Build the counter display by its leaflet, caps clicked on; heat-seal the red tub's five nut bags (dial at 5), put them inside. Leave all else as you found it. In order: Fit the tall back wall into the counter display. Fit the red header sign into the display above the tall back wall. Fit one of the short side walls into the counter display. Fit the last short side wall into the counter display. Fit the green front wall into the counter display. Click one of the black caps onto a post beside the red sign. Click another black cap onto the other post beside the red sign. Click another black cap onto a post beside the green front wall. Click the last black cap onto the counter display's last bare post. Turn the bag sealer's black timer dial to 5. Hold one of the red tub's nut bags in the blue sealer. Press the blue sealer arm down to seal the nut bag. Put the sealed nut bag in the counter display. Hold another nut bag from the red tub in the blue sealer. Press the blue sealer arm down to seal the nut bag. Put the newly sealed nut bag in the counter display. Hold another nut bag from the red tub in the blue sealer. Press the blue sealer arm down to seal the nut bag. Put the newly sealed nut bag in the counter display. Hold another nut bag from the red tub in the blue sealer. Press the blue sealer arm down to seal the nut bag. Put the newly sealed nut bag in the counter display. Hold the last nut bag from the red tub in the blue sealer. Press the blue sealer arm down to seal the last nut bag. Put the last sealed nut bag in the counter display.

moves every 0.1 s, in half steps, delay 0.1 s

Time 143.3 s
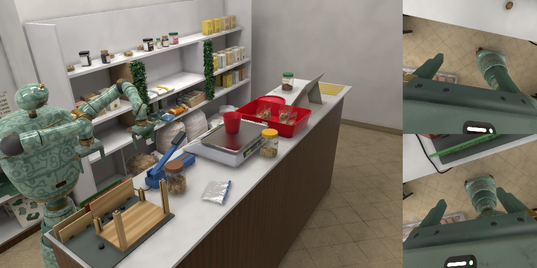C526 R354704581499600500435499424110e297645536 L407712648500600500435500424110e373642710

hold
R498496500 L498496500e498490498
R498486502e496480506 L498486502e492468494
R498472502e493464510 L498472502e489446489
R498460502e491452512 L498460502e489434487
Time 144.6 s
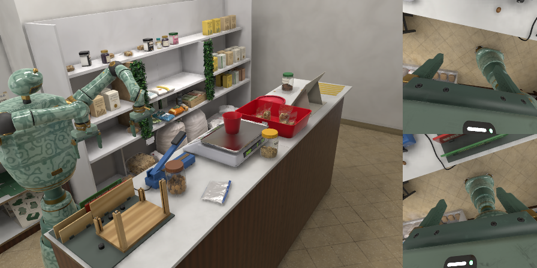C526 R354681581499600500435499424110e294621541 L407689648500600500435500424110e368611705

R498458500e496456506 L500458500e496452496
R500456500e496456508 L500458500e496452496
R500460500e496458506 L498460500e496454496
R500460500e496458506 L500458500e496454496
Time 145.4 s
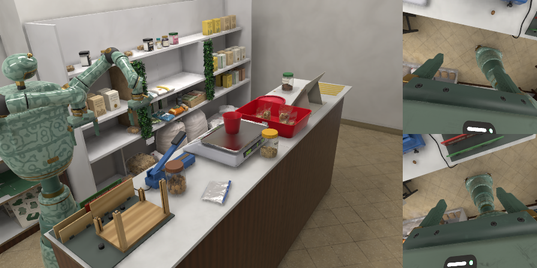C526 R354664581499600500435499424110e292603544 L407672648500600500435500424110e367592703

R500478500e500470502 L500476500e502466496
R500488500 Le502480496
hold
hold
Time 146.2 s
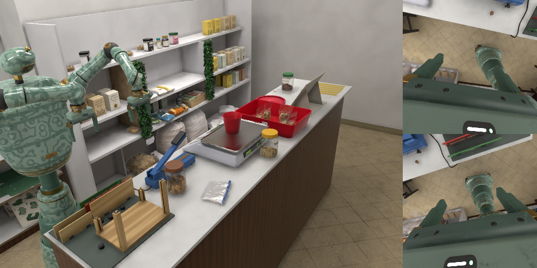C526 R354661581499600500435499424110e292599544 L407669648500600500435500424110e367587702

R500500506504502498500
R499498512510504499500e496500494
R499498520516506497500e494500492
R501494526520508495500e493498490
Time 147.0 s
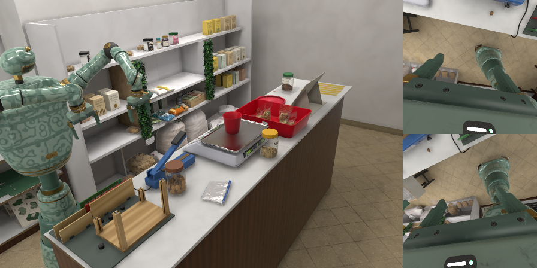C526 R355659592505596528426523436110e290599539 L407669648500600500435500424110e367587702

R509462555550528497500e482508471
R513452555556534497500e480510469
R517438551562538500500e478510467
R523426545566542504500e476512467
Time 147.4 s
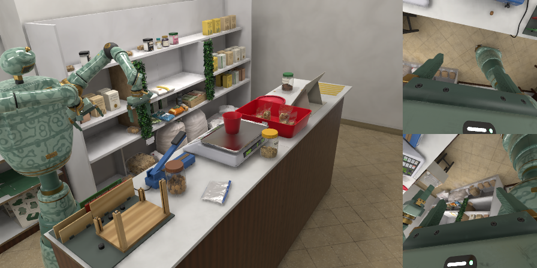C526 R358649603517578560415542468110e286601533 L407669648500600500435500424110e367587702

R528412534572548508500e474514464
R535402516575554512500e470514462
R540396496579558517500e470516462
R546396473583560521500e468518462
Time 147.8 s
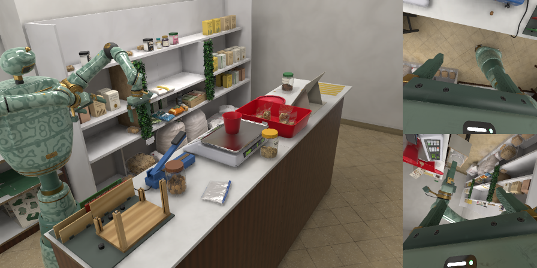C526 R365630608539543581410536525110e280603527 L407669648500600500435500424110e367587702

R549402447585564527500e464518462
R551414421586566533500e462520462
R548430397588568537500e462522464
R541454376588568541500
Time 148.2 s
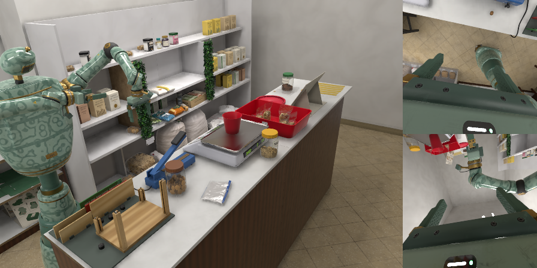C526 R376612593572508569432485572110e273606519 L407669648500600500435500424110e367587702

R530482363586568545500
R516510357585568549500e460522470
R500538356583568551500e456524469
R482564361579566555500e457522474
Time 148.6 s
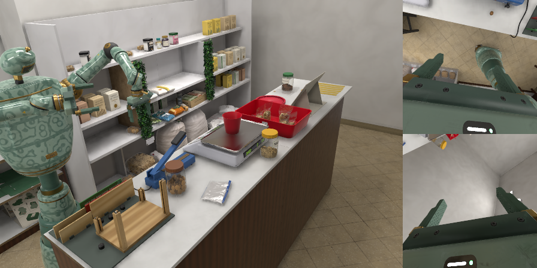C526 R380613563595508530485425564110e264610512 L407669648500600500435500424110e367587702

R461584372575566556500e455520475
R440600388569564558500e457516480
R421606407563560560500e457516481
R406608428557556559500e457514483
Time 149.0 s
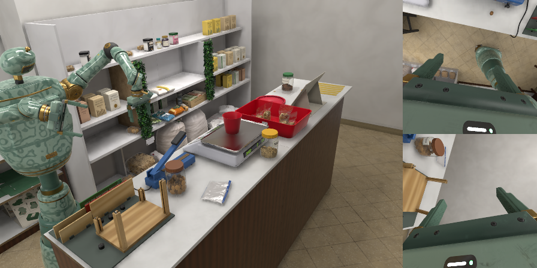C526 R369633539591541498541410514110e254615508 L407669648500600500435500424110e367587702

R393604448551552559500e459514486
R382598463545548559500e459512488
R377586477539542558500e461510490
R375572487533536556500e462510492
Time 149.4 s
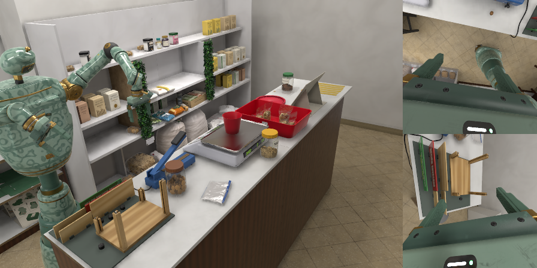C526 R345653531564576490570437467110e245618505 L407669648500600500435500424110e367587702

R376560495527532554500e468510494
R382548501521526549500e468512494
R392536504515522545500e474508497
R400526504514518541500e472506496
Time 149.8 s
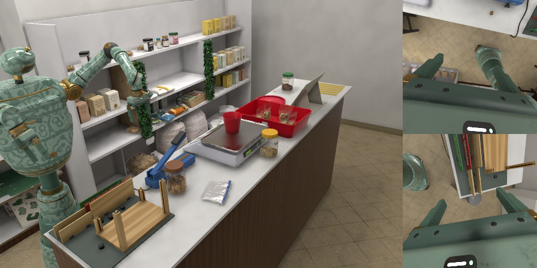C526 R321663530533594494578470445110e237620503 L407669648500600500435500424110e367587702

R410518505512514537500e478504499
R420512505508510533500e480502499
R432510504506508526500e482506499
R444506503505506522500e484504499
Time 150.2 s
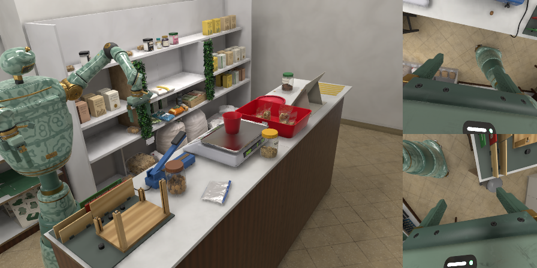C526 R304666531511599498577491437110e232622503 L407669648500600500435500424110e367587702

R456504503503504518500e490504499
R468500502501502514500e494500500
R480500501e494502500
R490500501502500504500
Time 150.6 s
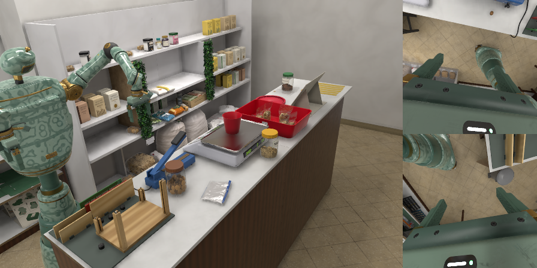C526 R297666531501600500576499435110e230622503 L407669648500600500435500424110e367587702

hold
hold
hold
hold
R498500500 L500498504
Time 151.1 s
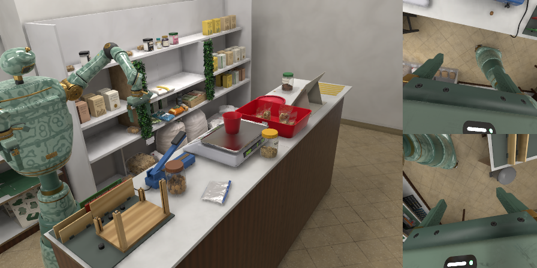C526 R296666531500600500576500435110e230622503 L407669648500600500435500424110e367587702

L501498510498498500500
L505498518494496498500
L507500524490494497500
L506502530488492497500
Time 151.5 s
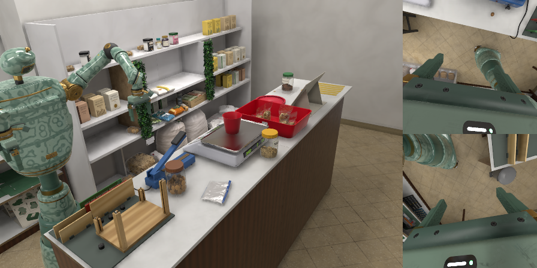C526 R296666531500600500576500435110e229622503 L408669652502600495438497422110e366589708

L504504530488492497500
L500508528486492497500
L497514522482492497500
L493520514478494499500
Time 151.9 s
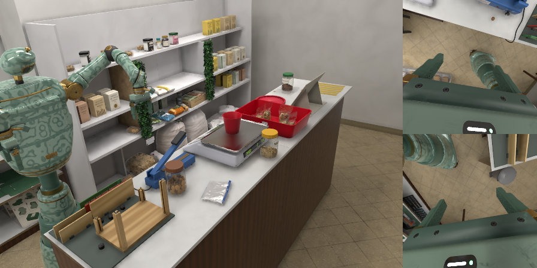C526 R296666531500600500576500435110e229622503 L408671657504599485442490419110e362596719

L488524501476498499500e487562553
L483528485476502499500e493576548
L478530463474506501500e500582536
L473528442472512500500e507584522
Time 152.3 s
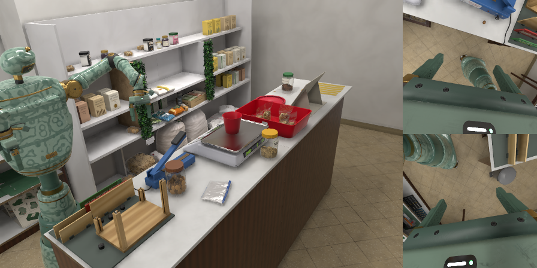C526 R296666531500600500576500435110e229622503 L404678653504594465440474424110e360611729

L466522422470516498500e516588507
L459514406470522496500e522588497
L452506393472528494500
L445494383473532490500e538574464
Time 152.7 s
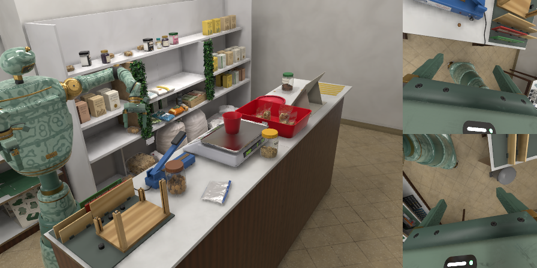C526 R296666531500600500576500435110e229622503 L397681635499585448429463440110e365629728

L437484378475536489500e543560450
L431474380477540485500e545544441
L426468386479542481500e546530435
L422464397481542477500e542518432
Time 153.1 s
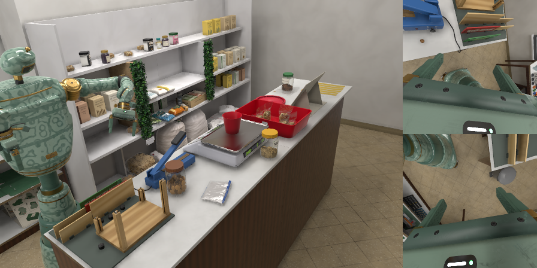C526 R296666531500600500576500435110e230622503 L383676610491576436412464469110e374640716

L421462409483542475500e540502430
L422464421486542473500e536490432
L428468436490538473500e530488432
L433472448491534475500e525480443
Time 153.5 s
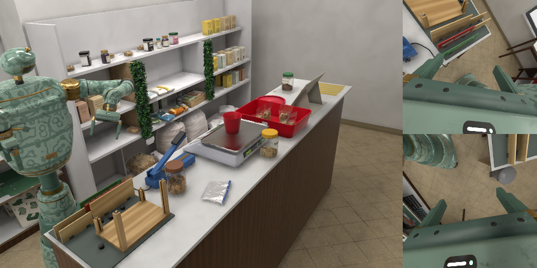C526 R296666531500600500576500435110e230622503 L367669592486572432402480500110e382639700

L440478460493530478500e519476447
L452482469493526480500e514476459
L461486478495520482500e510478465
L473490486497514486500e506484472
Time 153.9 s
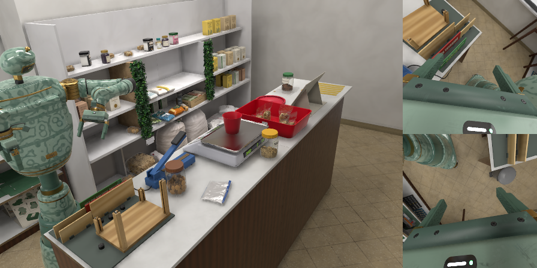C526 R296667531500600500576500435110e230622503 L356665585484572432402496520110e385634691

L482492491498510492500e505488486
L490498497
L496500500
hold
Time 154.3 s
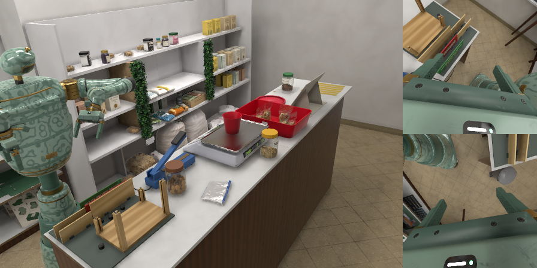C526 R296666531500600500576500435110e230622503 L354665583483572433403500524110e386633688

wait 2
B501501500
B503502500
B506505501
B509508501
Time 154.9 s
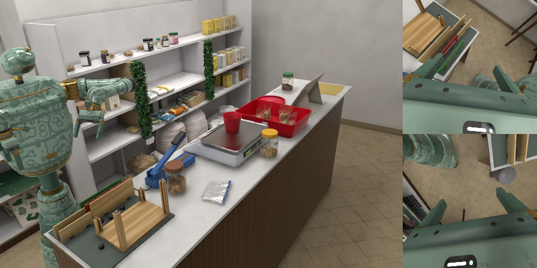C526 R297666531500600500576500435110e231622503 L355664583483572433403500524110e388633688

B513510502
B516512502
B519515502
B521518502
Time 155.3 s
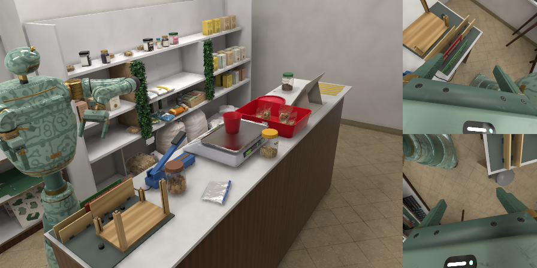C526 R305666531500600500577500436110e240622502 L362665584484572433403500523110e396633689

B524519503
B526520503
B528522503
B529524504
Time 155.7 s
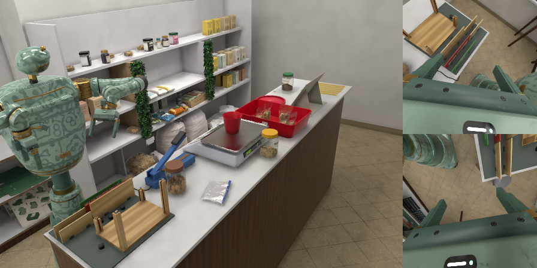C526 R319666531500600500577500436110e255622502 L376665584484572432403500523110e409633690

B530524504
B531524504
B531525503
B531525503
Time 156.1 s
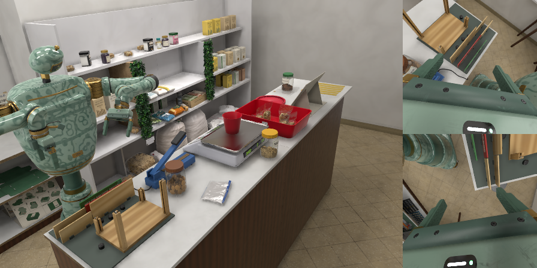C526 R337666531500600500578500437110e273622501 L393665585485572432402500521110e425633691

B530524504
B529524504
B528523503
B527521503
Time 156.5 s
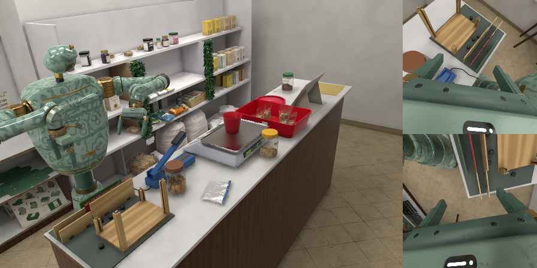C526 R356666531500600500579500438110e290622501 L412665586486572432402500520110e440633692

B525519503
B522518503
B519516502
B517514502
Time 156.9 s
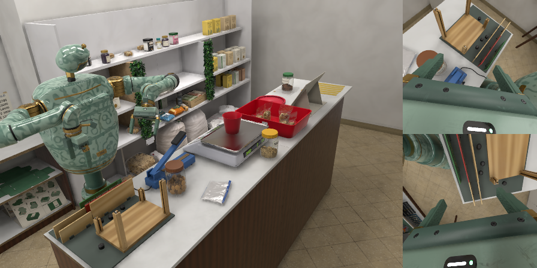C526 R368667531500600500579500439110e304622501 L423665586486572432402500520110e452633693

B514511502
B511508501
B507506501
B504504501
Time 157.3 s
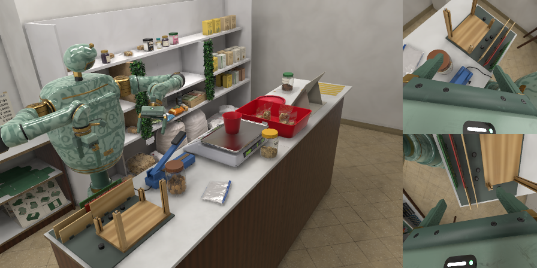C526 R375667532500600500579500439110e310622501 L431665587486572432402500519110e458633694

hold
hold
hold
hold
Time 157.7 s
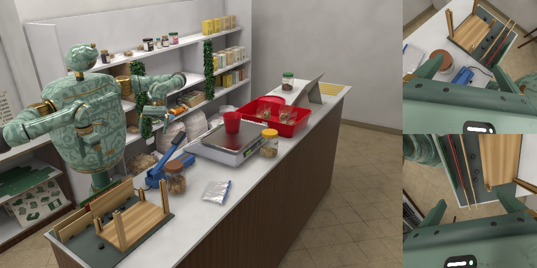C526 R376666532500600500579500439110e311622501 L431665587487572432402500519110e458633694

hold
hold
R498526502500500500470
R498558500500500500460 L498498500
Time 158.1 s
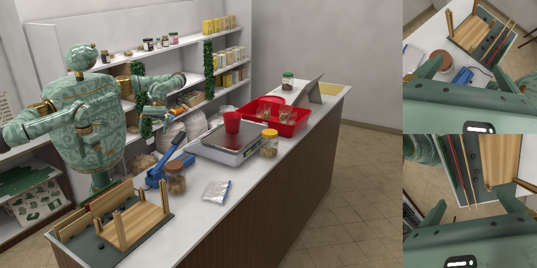C526 R376667532500600500579500439110e311623501 L431665587487572432402500519110e458633694

R498584498500500500460
R498594500498500500460
R498596500498500500460
R498592500
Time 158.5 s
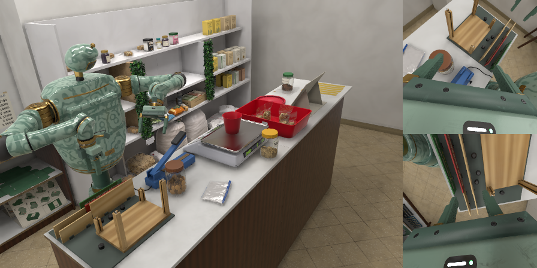C526 R376685532500600500579500439029e310634500 L431664587487572432402500519110e458633694

R498588500
R500584500
R500570500
R500554500
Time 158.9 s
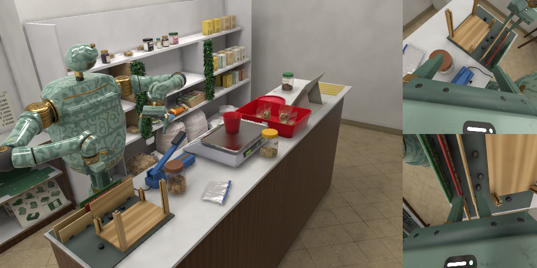C526 R376703532500600500579500439028e310644501 L431664587487572432402500519110e458633694

R500530500
hold
hold
R498498500
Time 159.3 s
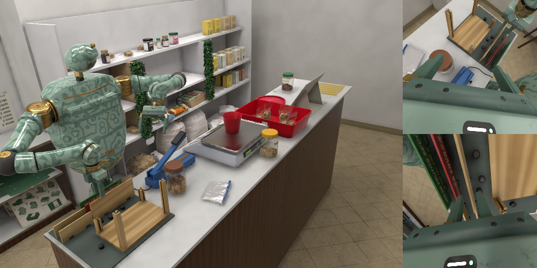C526 R376709532500600500579500439028e310646502 L431664587487572432402500519110e458633694

R500502500
R502524502
R504544504
R504552504
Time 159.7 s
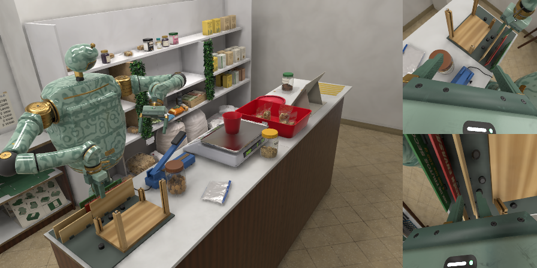C526 R376714533500600500579500439028e311649502 L431664587487572432402500519110e458633694

R504546504
R502528504
hold
hold
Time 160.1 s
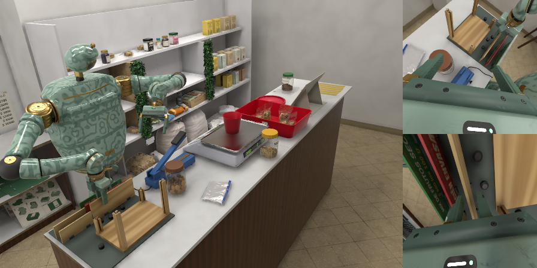C526 R377720533500600500579500439028e311652503 L431664587487572432402500519110e458633694

R500498500500500500472
hold
hold
hold
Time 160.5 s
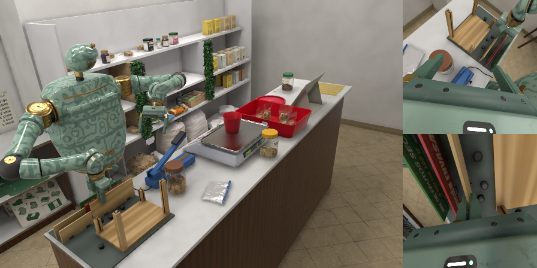C526 R377720533500600500579500439004e312652503 L431664587487572432402500519110e458633694

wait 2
R500476500
R500450500
R504426498
R508414494
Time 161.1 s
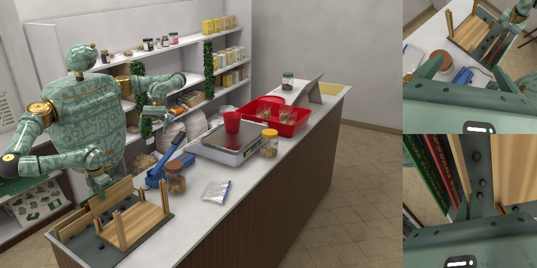C526 R377711533500600500579500439004e311648502 L431664587487572432402500519110e458633694

R513404489
R519402483
R530406472
R542414458
